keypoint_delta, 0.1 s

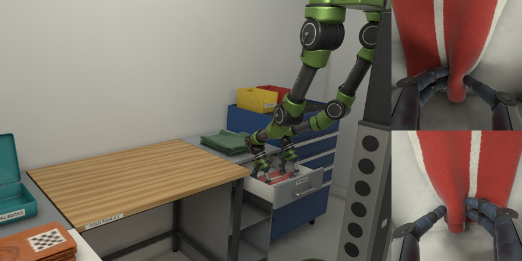R 546 798 1873, 0 100 2, -63 -2 78, 32, tips 0 -26 144, 12 23 145, -12 23 145. L 362 798 1726, -1 100 2, 63 2 -77, 24, tips 0 19 142, 12 -21 145, -12 -22 145. Base. Camera 1497, 1 28 96, 100 -3 0

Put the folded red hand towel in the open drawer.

R501498500498499503503500496t500500501i500498501m500498500 L501498499497499503502500496t500501502i500501501m500502500 B500500500
